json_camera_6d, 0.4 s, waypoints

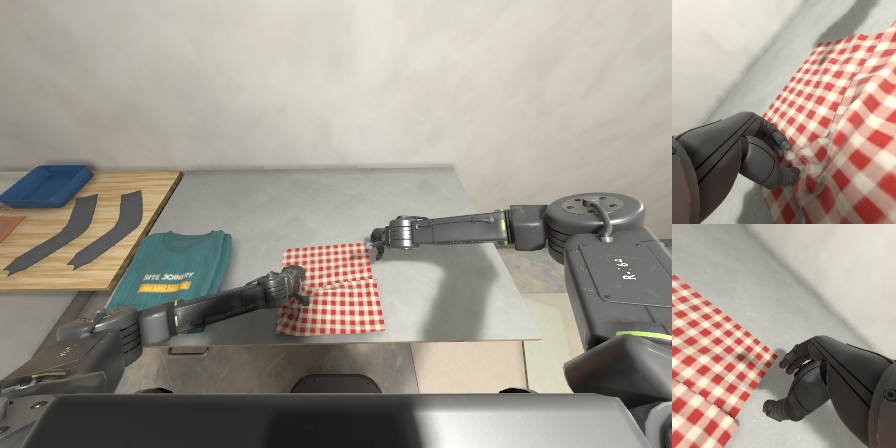R 128 85 719, -6 72 69, -10 -69 72, 45, tips 13 10 104, 18 69 105, 4 68 105, -11 68 102, -23 70 92. L -121 199 740, 1 61 79, -20 77 -60, 24, tips 13 -21 105, 18 -58 105, 3 -57 105, -10 -58 102, -23 -60 92. Base. Head 0 52. Camera 1530, 0 -61 -79
{"right": {"position": [0.128, 0.085, 0.719], "rotation": [-0.993, 0.020, -0.113, -0.095, -0.690, 0.718], "gripper": 0.045, "thumb": [0.013, 0.010, 0.104], "index": [0.018, 0.069, 0.105], "middle": [0.004, 0.068, 0.105], "ring": [-0.011, 0.068, 0.102], "little": [-0.023, 0.070, 0.092]}, "left": {"position": [-0.121, 0.199, 0.740], "rotation": [0.980, 0.152, -0.125, -0.197, 0.774, -0.602], "gripper": 0.024, "thumb": [0.013, -0.021, 0.105], "index": [0.018, -0.058, 0.105], "middle": [0.003, -0.057, 0.105], "ring": [-0.010, -0.058, 0.102], "little": [-0.023, -0.060, 0.092]}, "base": [0.000, 0.000, 0.000], "head": [0.000, 0.906]}

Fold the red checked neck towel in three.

{"right": {"position": [0.128, 0.086, 0.719], "rotation": [-0.993, 0.020, -0.113, -0.095, -0.690, 0.718], "gripper": 0.045, "thumb": [0.013, 0.010, 0.104], "index": [0.018, 0.068, 0.105], "middle": [0.003, 0.069, 0.106], "ring": [-0.011, 0.069, 0.102], "little": [-0.023, 0.070, 0.092]}, "left": {"position": [-0.122, 0.204, 0.747], "rotation": [0.980, 0.153, -0.125, -0.198, 0.774, -0.601], "gripper": 0.024, "thumb": [0.013, -0.021, 0.105], "index": [0.018, -0.058, 0.106], "middle": [0.003, -0.057, 0.105], "ring": [-0.010, -0.058, 0.102], "little": [-0.023, -0.060, 0.092]}, "base": [0.000, 0.000, 0.000], "head": [-0.001, 0.906]}
